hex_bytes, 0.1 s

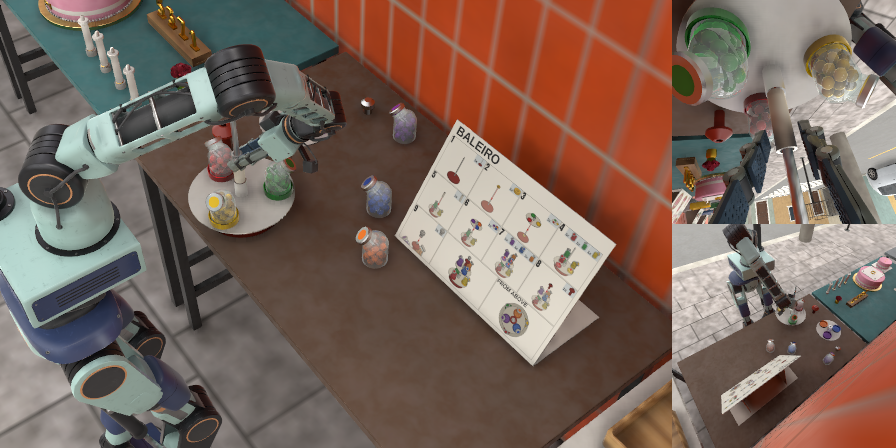R -203 1295 1330, -65 70 30, -42 0 -91, 37. Base. Camera 1463, 0 75 66, 100 0 0

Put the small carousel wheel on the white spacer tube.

8227EA777816803815BA7800800800
